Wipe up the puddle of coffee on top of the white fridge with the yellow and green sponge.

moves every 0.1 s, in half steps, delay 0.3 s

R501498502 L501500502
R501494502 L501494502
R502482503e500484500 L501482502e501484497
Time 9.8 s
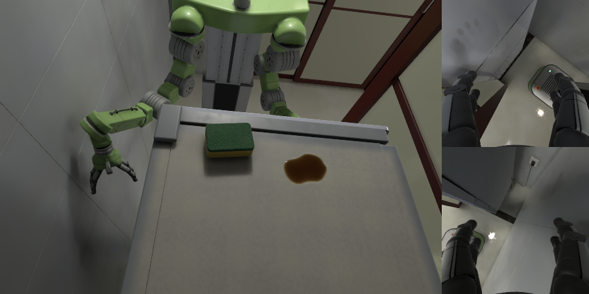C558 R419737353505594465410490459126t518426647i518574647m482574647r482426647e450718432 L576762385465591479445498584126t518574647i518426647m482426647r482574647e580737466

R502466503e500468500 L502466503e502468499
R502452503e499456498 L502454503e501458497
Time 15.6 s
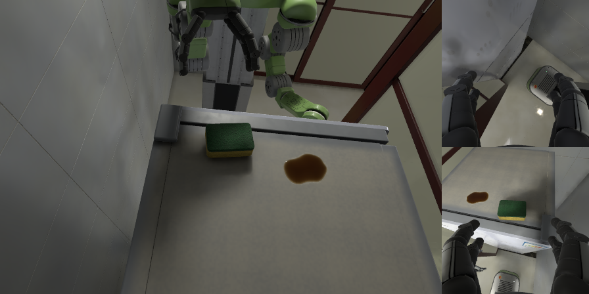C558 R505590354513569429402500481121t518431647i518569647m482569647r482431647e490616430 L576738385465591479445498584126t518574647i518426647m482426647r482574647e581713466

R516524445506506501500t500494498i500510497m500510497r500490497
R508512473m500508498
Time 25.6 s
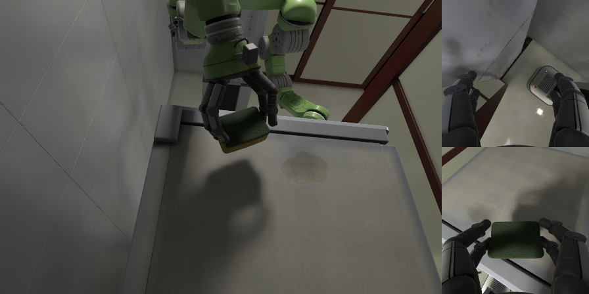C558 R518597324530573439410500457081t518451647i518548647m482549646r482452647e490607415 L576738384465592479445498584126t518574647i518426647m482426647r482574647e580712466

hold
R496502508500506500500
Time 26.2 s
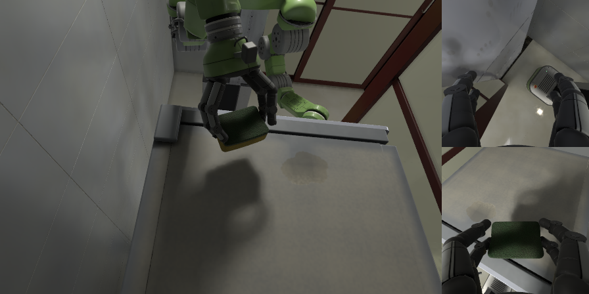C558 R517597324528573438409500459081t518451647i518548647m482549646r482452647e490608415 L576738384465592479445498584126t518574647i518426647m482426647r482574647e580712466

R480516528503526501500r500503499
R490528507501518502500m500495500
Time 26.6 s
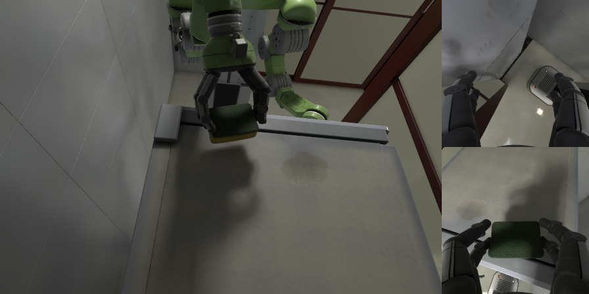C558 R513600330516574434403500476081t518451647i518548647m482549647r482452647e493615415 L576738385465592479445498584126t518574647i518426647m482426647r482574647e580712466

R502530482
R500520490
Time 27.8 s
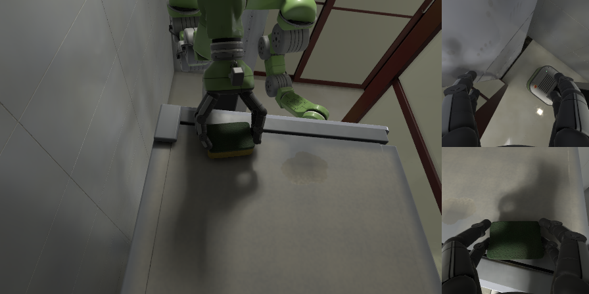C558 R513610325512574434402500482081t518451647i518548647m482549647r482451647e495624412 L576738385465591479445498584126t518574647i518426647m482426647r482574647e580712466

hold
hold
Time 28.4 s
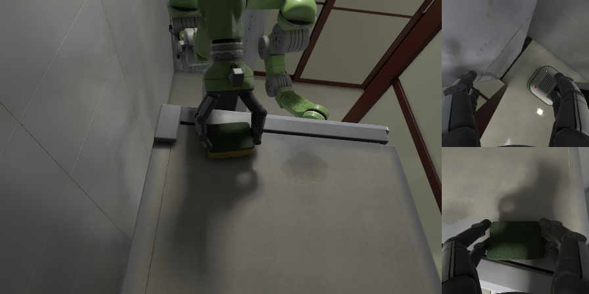C558 R513610325512574434402500482081t518451647i518548647m482549647r482451646e495624412 L576738385465591479445498584126t518574647i518426647m482426647r482574647e580712466

hold
Rr500498499
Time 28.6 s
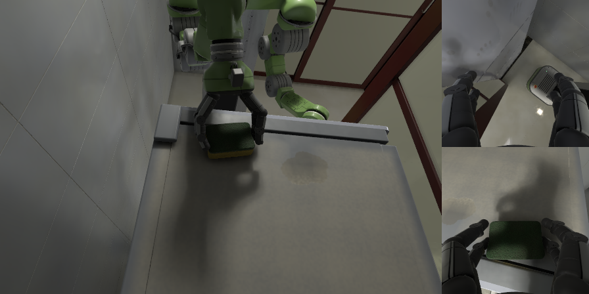C558 R513610325512574434402500482089t518447647i518553647m482551647r482448647e495624412 L576738385465591479445498584126t518574647i518426647m482426647r482574647e580712466

hold
hold
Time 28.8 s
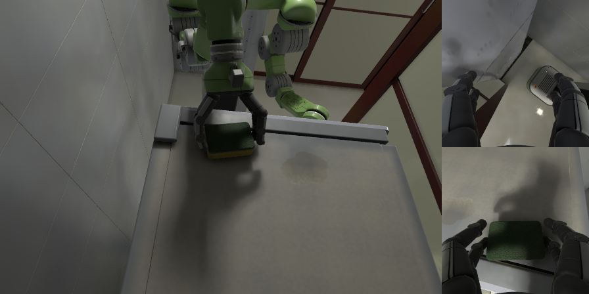C558 R513610324512574434402500482097t518444647i518556647m482556647r482444648e495624412 L576738385465591479445498584126t518574647i518426647m482426647r482574647e580712466

R497490509t500495500i500505500m500504500r500496500
R495476518t500490500i500511500m500510500r500490500
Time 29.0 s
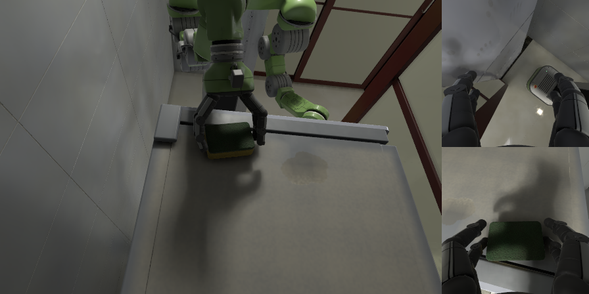C558 R513610324512574434402500482097t518443647i518557647m482557647r482443647e495624412 L576738384465592479445498584126t518574647i518426647m482426647r482574647e580712466

R494464526t500487500i500515500m500515500r500485500
R491456533t500488500i500513500m500513500r500487500
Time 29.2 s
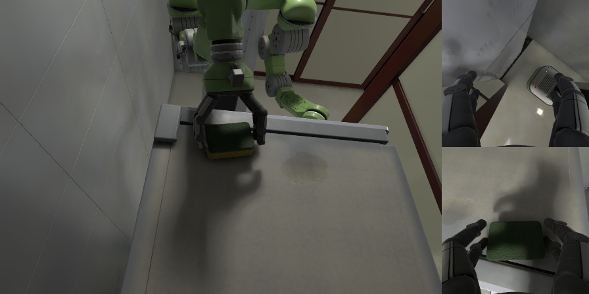C558 R513610325512574434402500482098t518443647i518557647m482557647r482442647e495624412 L576738385465591479445498584126t518574647i518426647m482426647r482574647e580712466

R490448538t500493500r500493500
R489438544497498499500i500502500m500502500
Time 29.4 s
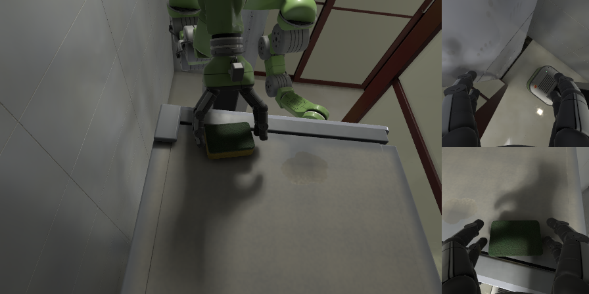C558 R513607326512574434402500482112t518436647i518564647m482564647r482436647e495623413 L576738384465592479445498584126t518574647i518426647m482426647r482574647e580712466

R490438543494498499500t500499500
R492448534
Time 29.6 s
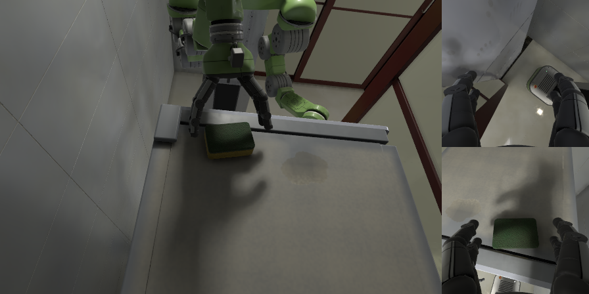C558 R512602330512574434402500482126t518428647i518574647m482573647r482426647e494619415 L576738384465591479445498584126t518574647i518426647m482426647r482574647e580712466

R493468522497498499500
R495486511
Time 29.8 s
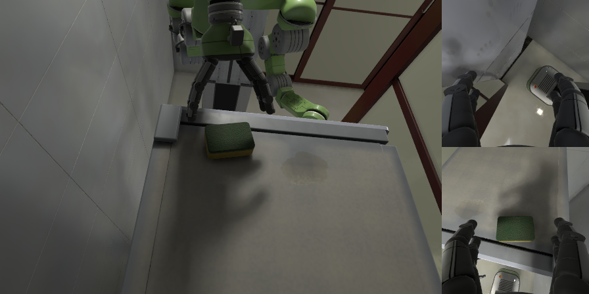C558 R511597333513574434402500481126t518427647i518575647m482574647r482426647e493614418 L576738385465591479445498584126t518574647i518426647m482426647r482574647e580712466

hold
hold
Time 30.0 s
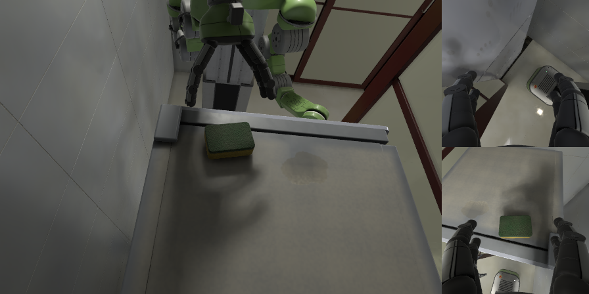C558 R511591337513572432402500481126t518426647i518574647m482574647r482426647e493609421 L576738385465591479445498584126t518574647i518426647m482426647r482574647e580712466

hold
hold
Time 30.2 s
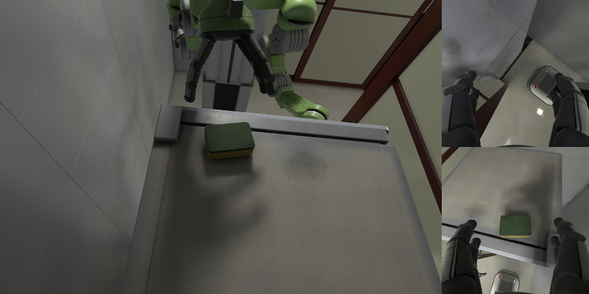C558 R510589338514572432402499480126t518426647i518574647m482574647r482426647e492608422 L576738385465591479445498584126t518574647i518426647m482426647r482574647e580712466

hold
hold
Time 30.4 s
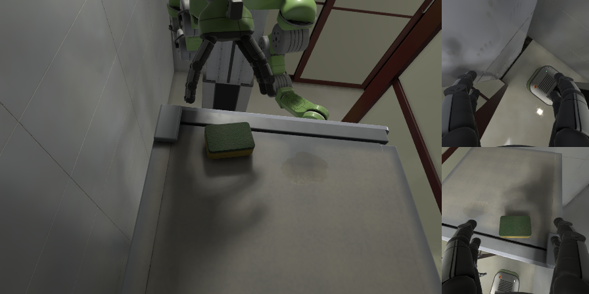C558 R510589337514572432402500480126t518426647i518574647m482574647r482426647e492608422 L576738384465592479445498584126t518574647i518426647m482426647r482574647e580712466

hold
hold
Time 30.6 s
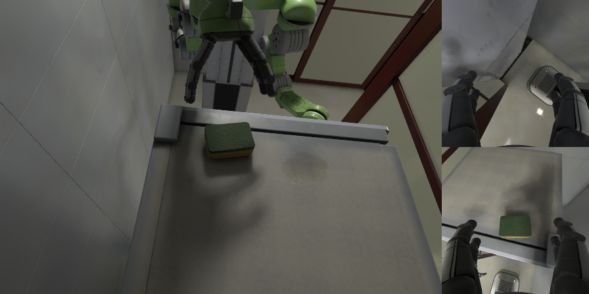C558 R510589337514572432402500480126t518426647i518574647m482574647r482426647e492608422 L576738384465592479445498584126t518574647i518426647m482426647r482574647e580712466

hold
hold
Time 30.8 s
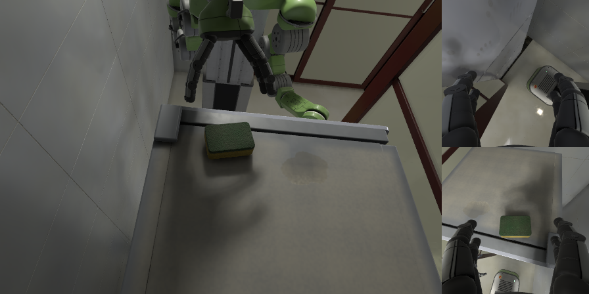C558 R510589338514572432402500480126t518426647i518574647m482574647r482426647e492608422 L576738385465591479445498584126t518574647i518426647m482426647r482574647e580712466

hold
hold
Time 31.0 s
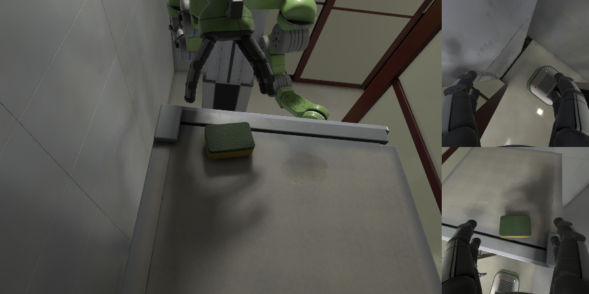C558 R510589337514572432402500480126t518426647i518574647m482574647r482426647e492608422 L576738385465591479445498584126t518574647i518426647m482426647r482574647e580712466

hold
hold
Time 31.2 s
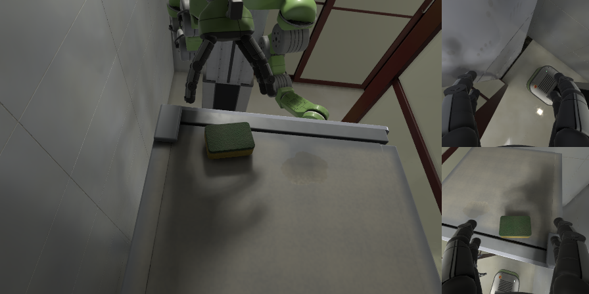C558 R510589337514572432402500480126t518426647i518574647m482574647r482426647e492608422 L576738384465592479445498584126t518574647i518426647m482426647r482574647e580712466

hold
hold
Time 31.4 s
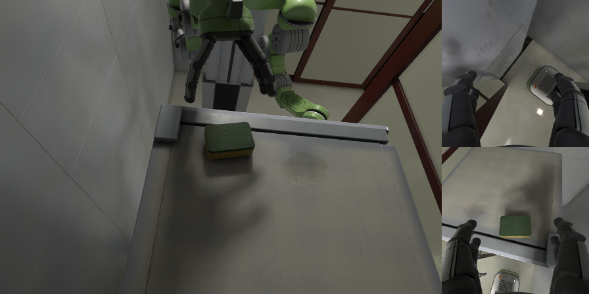C558 R510589337514572432402500480126t518426647i518574647m482574647r482426647e492608422 L576738385465591479445498584126t518574647i518426647m482426647r482574647e580712466

hold
hold
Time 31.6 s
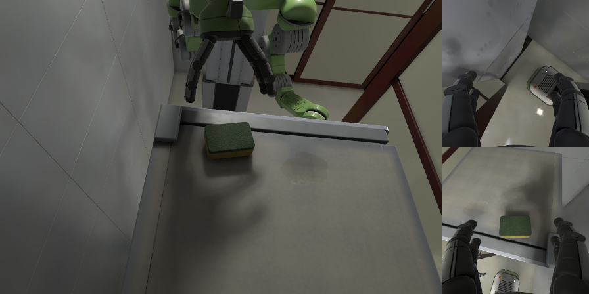C558 R510589337514572432402500480126t518426647i518574647m482574647r482426647e492608422 L576738385465591479445498584126t518574647i518426647m482426647r482574647e580712466

done
